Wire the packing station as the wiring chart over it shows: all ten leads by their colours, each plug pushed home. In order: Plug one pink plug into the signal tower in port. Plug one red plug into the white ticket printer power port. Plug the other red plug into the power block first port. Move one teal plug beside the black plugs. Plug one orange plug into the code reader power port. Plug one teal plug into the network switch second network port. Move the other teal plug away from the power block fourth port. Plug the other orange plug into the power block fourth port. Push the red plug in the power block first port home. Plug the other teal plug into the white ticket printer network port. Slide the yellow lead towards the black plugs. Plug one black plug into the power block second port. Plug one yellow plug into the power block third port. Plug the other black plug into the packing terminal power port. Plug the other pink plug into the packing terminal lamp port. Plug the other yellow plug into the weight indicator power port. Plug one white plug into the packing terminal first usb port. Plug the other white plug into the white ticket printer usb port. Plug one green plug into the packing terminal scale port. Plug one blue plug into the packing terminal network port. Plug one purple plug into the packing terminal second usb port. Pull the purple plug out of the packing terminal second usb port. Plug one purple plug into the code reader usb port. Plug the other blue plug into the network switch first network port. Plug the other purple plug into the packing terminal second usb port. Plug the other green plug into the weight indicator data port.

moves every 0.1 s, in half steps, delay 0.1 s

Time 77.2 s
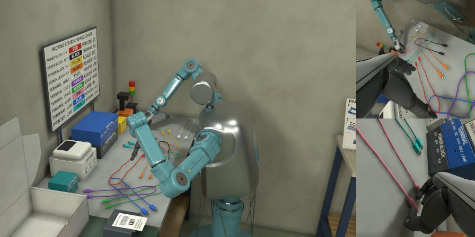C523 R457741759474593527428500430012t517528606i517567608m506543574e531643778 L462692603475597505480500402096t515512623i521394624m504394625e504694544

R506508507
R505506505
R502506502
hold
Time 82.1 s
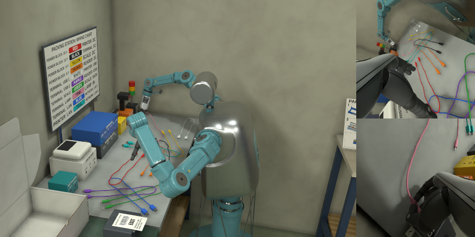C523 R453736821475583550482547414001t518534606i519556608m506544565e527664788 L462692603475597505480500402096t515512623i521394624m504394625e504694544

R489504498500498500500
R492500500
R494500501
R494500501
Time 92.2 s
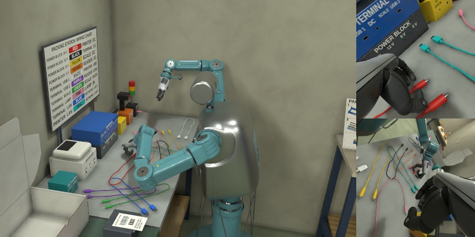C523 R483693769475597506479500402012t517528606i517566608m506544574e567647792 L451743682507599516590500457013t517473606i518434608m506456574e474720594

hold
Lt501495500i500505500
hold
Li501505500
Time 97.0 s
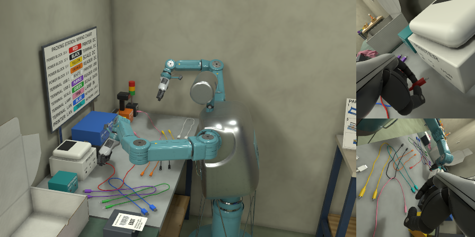C523 R483693769475597506479500402012t517528606i517566608m506544574e567647792 L418732638485599505534500594001t517466606i519444608m506455563e466688595

L473520481500478500500e497490515
L479518490500486500500e497494515
L487514495e498498511
hold
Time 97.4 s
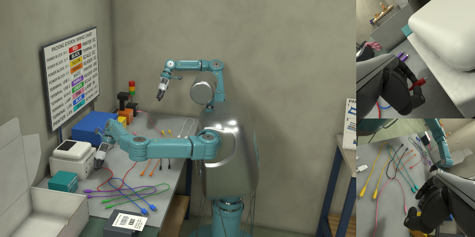C523 R483693769475597506479500402012t517528606i517566608m506544574e567647792 L413736634485599503520500598001t517466606i519444608m506455563e466686598

hold
hold
hold
hold
L494502501
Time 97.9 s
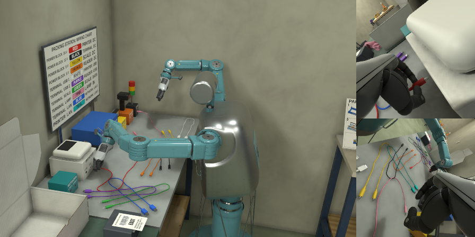C523 R483693769475597506479500402012t517528606i517566608m506544574e567647792 L412736634485599503520500598001t517466606i519444608m506455563e466686598

L490502502e498492509
L490502502e498490509
L492500502e499488506
L494500501e499492506
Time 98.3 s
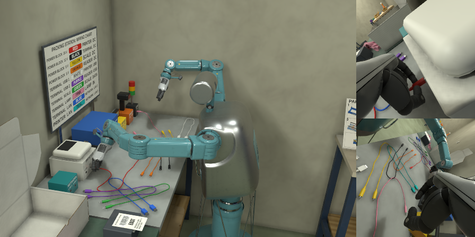C523 R483693769475597506479500402012t517528606i517566608m506544574e567647792 L411737634485599503520500598001t517466606i519444608m506455563e466684599

L495500503
L495500503501500504500
L492500502502500508500
hold
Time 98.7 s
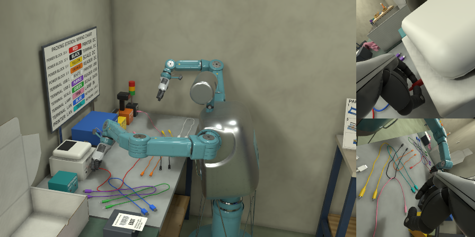C523 R483693769475597506479500402012t517528606i517566608m506544574e567647792 L410737635483599503520500598001t517465606i519444608m506455563e466684600

hold
hold
L497500503501498504500t502488494i502512493m500500501
L493502504502496508500t503481489i504518488
L489502504502494510500t504480488i504520486
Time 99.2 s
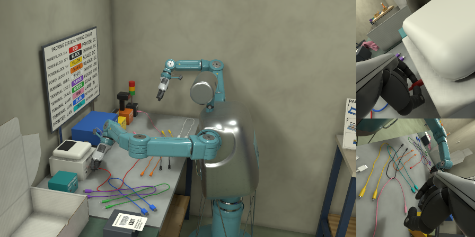C523 R483693769475597506479500402012t517528606i517566608m506544574e567647792 L409737635480598504519500598000t517465605i521444608m506455563e466684600

L488500509502496510500t504480487i502521485
L488500509502494510500m500500499
L485500507502494510500
L483500508502494508500t506480488
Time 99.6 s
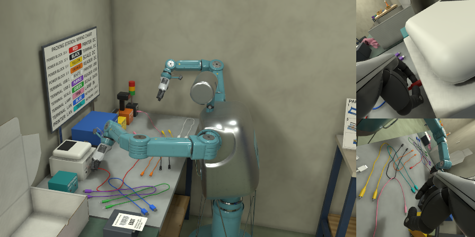C523 R483692769475597506479500402012t517528606i517566608m506544574e567647792 L408737635474597504515500599000t515464605i519444608m506455563e466685600

L483500508501496504500
L485498507500496502500
hold
hold
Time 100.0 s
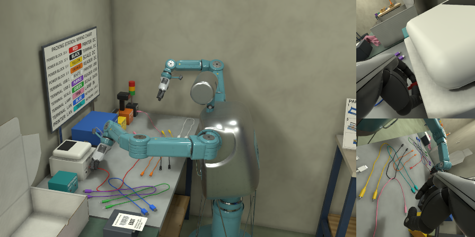C523 R483692769475597506479500402012t517528606i517566608m506544574e567647792 L407737636471596503511500599000t514464605i519444608m506455563e465685602

hold
L493500504t505485491i504517489
L496500501t502495497i501506497
L500500500t500501500i500500501
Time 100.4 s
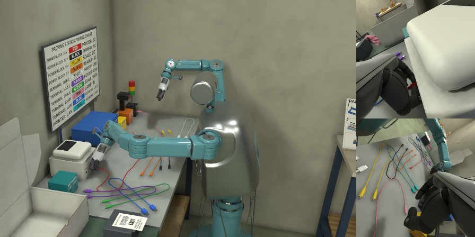C523 R483693769475597506479500402012t517528606i517566608m506544574e567647792 L407737636471596503511500599000t514464605i519444608m506455563e465685602

L502498502t500501500i500499500
L504490501t500502500i500499500
L508476498t500502500i500499499
L512456497t500506502i499494499m500500502
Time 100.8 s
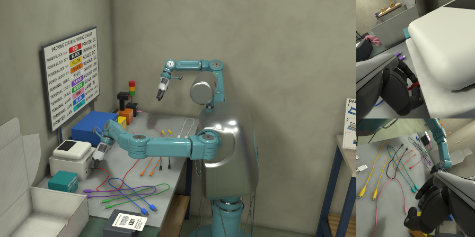C523 R483693769475597506479500402012t517528606i517566608m506544574e567647792 L407734636471596504511500599003t514466605i518441609m506455563e465684600

L514444499t502507502i499491499m500501506e505458493
L513460503500506498500t502505501i499493500m500502507e505458495
L514486509500512498500t503502500m500501507e505474493
L522502516500522498500m500500506
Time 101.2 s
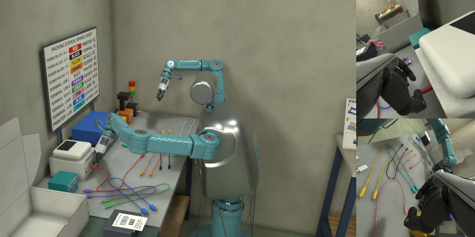C523 R483693769475597506479500402012t517528606i517566608m506544574e567647792 L410726636471596504514500599012t515472607i517433608m506457569e466678599

L529502522500530498500
L534500527500534498500
L537500531500536498500
L539500531499538496500
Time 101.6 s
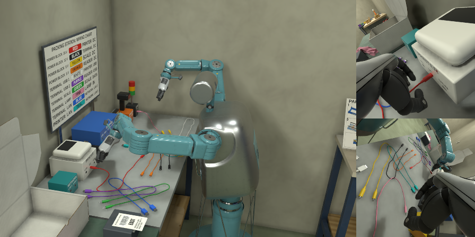C523 R483693769475597506479500402012t517528606i517566608m506544574e567647792 L417727641474596510535500594013t517473607i517433608m506457574e467676595

L539502531499538496500
L539502531500538498500e505488487
L538502533500538498500e505488487
L537500531497538497500
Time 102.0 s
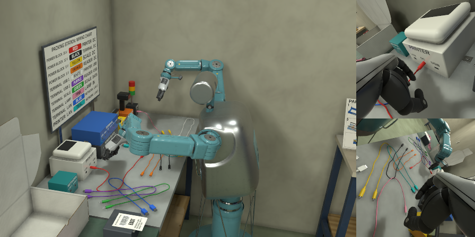C523 R483693769475597506479500402012t517528606i517566608m506544574e567647792 L425727648479596516560500580013t517473607i517433608m506457574e468675591

L537500531497538497500
L539500531500538498500
L539500531500538498500
L537502531498538498500
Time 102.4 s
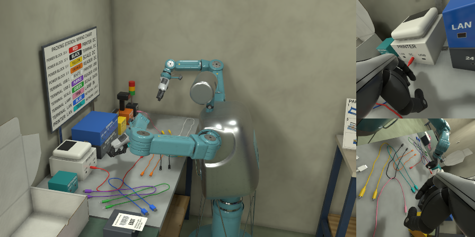C523 R483693769475597506479500402012t517528606i517566608m506544574e567647792 L434727655485597519580500560013t517473607i517433608m506457574e469674589

L538502533498538498500
L538502533498538498500
L537500531498538498500
L537500531500538498500
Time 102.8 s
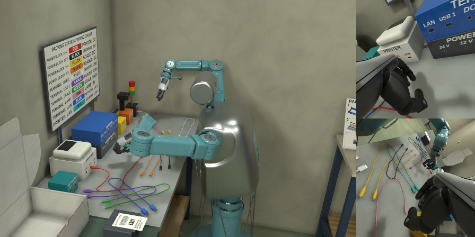C523 R483693769475597506479500402012t517528606i517566608m506544574e567647792 L443727663492598520595501532013t517473607i517433608m506457574e469674588

L539502531500538498500
L540502532498538498500
L538502533498538498500
L538500533498538498500
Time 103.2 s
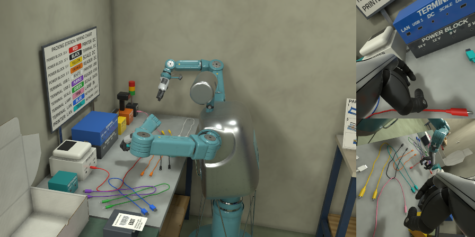C523 R483693769475597506479500402012t517528606i517566608m506544574e567647792 L450728669498598520600500508013t517473607i517433608m506457574e469675588

L537502531498538500500
L535506529498538500500
L533514528498538500500
L527524523498534500500e498510500
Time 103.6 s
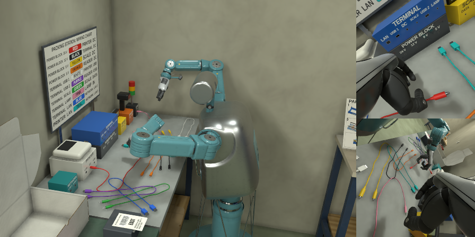C523 R483693769475597506479500402012t517528606i517566608m506544574e567647792 L458729675503598518598500480013t517473607i517433608m506457574e469675589

L520534518498530500500e498514500
L513532512500520500500e498516498
L507526505500512500500
L502514502
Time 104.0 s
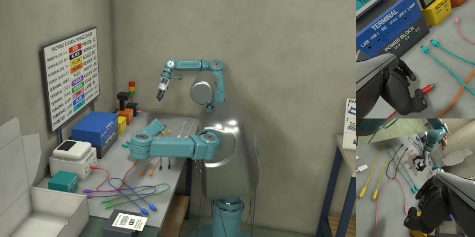C523 R483693769475597506479500402012t517528606i517566608m506544574e567647792 L462735678506599516593500462013t517473607i517433608m506457574e468678589

hold
hold
hold
L500518498
L500534498502500498500
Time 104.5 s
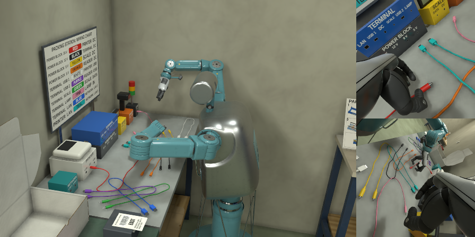C523 R483693769475597506479500402012t517528606i517566608m506544574e567647792 L462736678506599516592501461013t517473607i517433608m506457574e468680589

L500534500
L500526500
L502516500
L500508500
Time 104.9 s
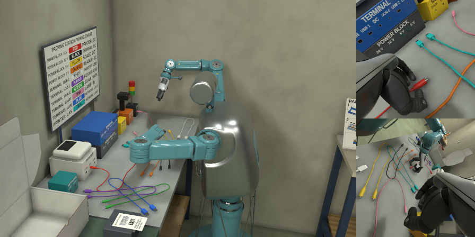C523 R483693769475597506479500402012t517528606i517566608m506544574e567647792 L463743678507598516592500461013t517473607i517433608m506457574e468684589

hold
hold
Lt501495500i501505500
hold
Li500505500
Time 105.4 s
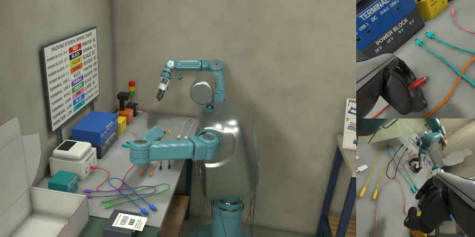C523 R483693769475597506479500402012t517528606i517566608m506544574e567647792 L463743678507598517592500461009t518470607i518435608m506457574e468685589

Lt500498500i501505500
Li501505500
Lt500499500i501505500
Lt500497500i500505500
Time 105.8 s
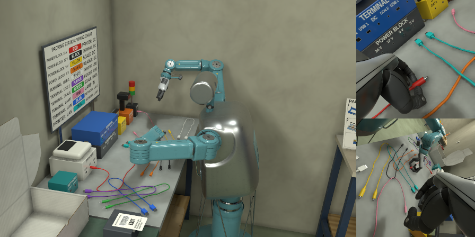C523 R483693769475597506479500402012t517528606i517566608m506544574e567647792 L462743678507598516592500461003t518467607i519441608m506457574e468685589

Lt500501499i500501499
Lt500498498i500503498m500500499
Lt500495497i501505496m500500497
L500496500t501493497i501506497
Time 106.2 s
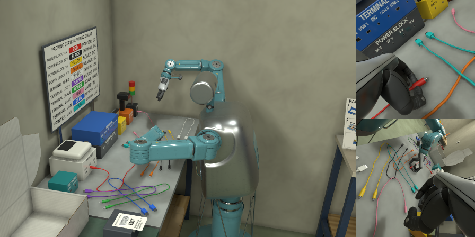C523 R483693769475597506479500402012t517528606i517566608m506544574e567647792 L462743678507598516592500461002t518467606i519443608m506457573e468685589

L500490500i501507497m500500497
L500478500t500493497m500500497
L500464500m500500497
L500464500m500500497e503472497
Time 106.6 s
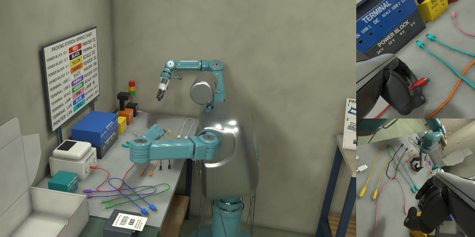C523 R483693769475597506479500402012t517528606i517566608m506544574e567647792 L463739678507598516592500461000t517466606i519444608m506456569e468682589

L500480500
Lt501494497m500500497
hold
Lm500500497
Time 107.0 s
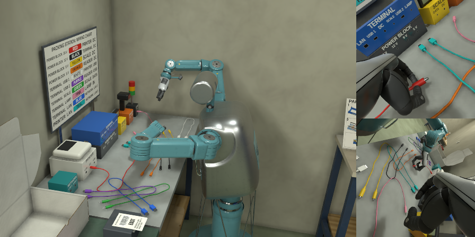C523 R483693769475597506479500402012t517528606i517566608m506544574e567647792 L463737678507598517592500461000t517466606i519444608m506456566e469680588

L498496500500498500500
L496490499500492498500
L490480500500484498500m500499499
L484470501500474498500
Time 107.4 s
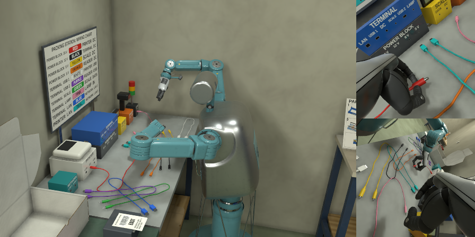C523 R483693769475597506479500402012t517528606i517566608m506544574e567647792 L461734678507598517594499466001t518466606i519444608m506456563e468679589

L480462500499468496500
L478458501499464494500
L477456499501462494500
L478456501501462496500e500470527
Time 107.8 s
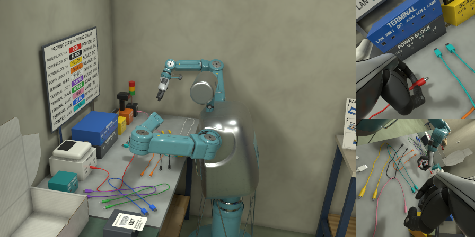C523 R483693769475597506479500402012t517528606i517566608m506544574e567647792 L457726678507598519599495491001t518466606i519444608m506455563e468674594

L478456501501464496500e502468528
L478456501501464496500e503468524
L477454499501462496500
L477456499501462496500
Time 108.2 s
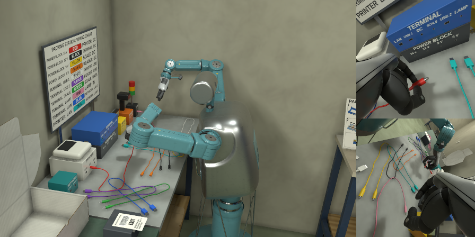C523 R483693769475597506479500402012t517528606i517566608m506544574e567647792 L453718678505598521599492515001t518466606i519444608m506455563e468669598

L476460501501462496500
L472464502501462496500
L467474501503462497500
L461488500503464497500
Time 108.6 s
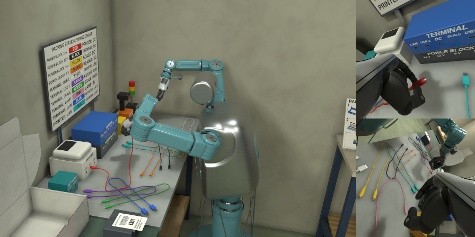C523 R483693769475597506479500402012t517528606i517566608m506544574e567647792 L447709678502597523590488542001t518466606i519444608m506455563e469664604

L461502498503464497500
L463516500503462497500
L467528501503462497500e497510525
L472538502504462499500e500504527
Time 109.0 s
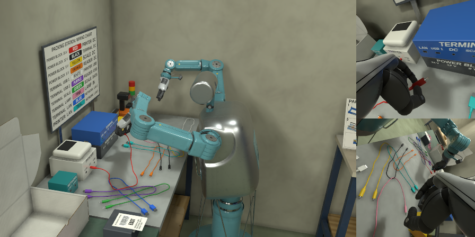C523 R483693769475597506479500402012t517528606i517566608m506544574e567647792 L438712678497596526573484567001t518466606i519444608m506455563e468666611

L474542501504462499500e501500526
L475542499504462499500e498512527
L475542499506464499500e495522524
L475544499506464499500e495526524
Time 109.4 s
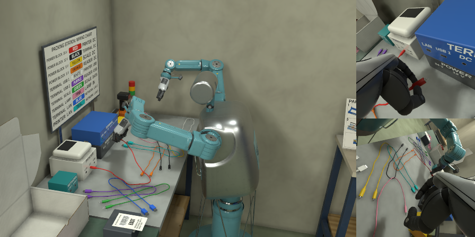C523 R483693769475597506479500402012t517528606i517566608m506544574e567647792 L433719679491596527554482582001t518466606i519444608m506455563e468667616

L476542501506462499500
L476542501504462501500
L474544501504464501500
L474546501504470501500
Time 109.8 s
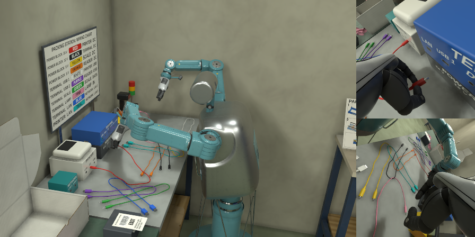C523 R483693769475597506479500402012t517528606i517566608m506544574e567647792 L427728679484595528530478593001t518466606i519444608m506455563e467673621

L476540503504478501500
L480532504502488500500
L486520501500494500500
hold
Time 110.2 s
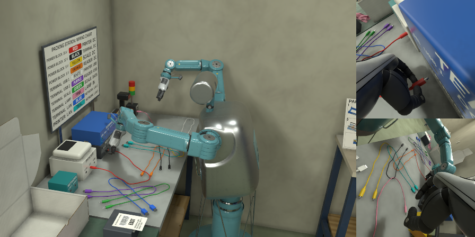C523 R483693769475597506479500402012t517528606i517566608m506544574e567647792 L422737679481594527516476596001t518466606i519444608m506455563e467679627

hold
L500500500
hold
L497502503
L493504504
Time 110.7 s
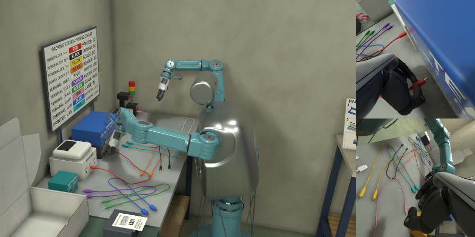C523 R483693769475597506479500402012t517528606i517566608m506544574e567647792 L422737679480594527516476596001t518466606i519444608m506455563e467680627

L491504504
L493502504
L495500503
L494500501
